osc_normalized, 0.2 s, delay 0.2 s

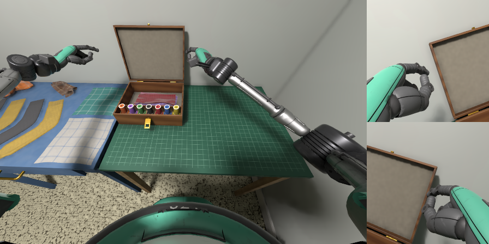R 659 -30 258, 52 45 -73, 82 0 58, 0, tips 33 78 94, 29 110 121, 5 40 64, -10 38 59, -22 38 55. L 665 409 264, 51 -45 -73, -82 1 -57, 0, tips 32 -78 94, 29 -110 121, 5 -40 64, -10 -38 59, -22 -38 55. Base. Head 0 48. Camera 111 0 546, 61 0 -79, 0 -100 0

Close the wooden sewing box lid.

[0.000, 0.000, 0.000, 0.000, 0.000, 0.000, 1.00, 0.000, 0.000, 0.000, 0.000, 0.000, 0.000, 0.000, 0.000, 0.000, 0.000, 0.000, 0.000, 0.000, 0.000, 0.000, 0.000, 0.000, 0.000, 0.000, 0.000, 0.000, 1.00, 0.000, 0.000, 0.000, 0.000, 0.000, 0.000, 0.000, 0.000, 0.000, 0.000, 0.000, 0.000, 0.000, 0.000, 0.000, 0.109, 0.000, -0.013, 0.000, 0.000]
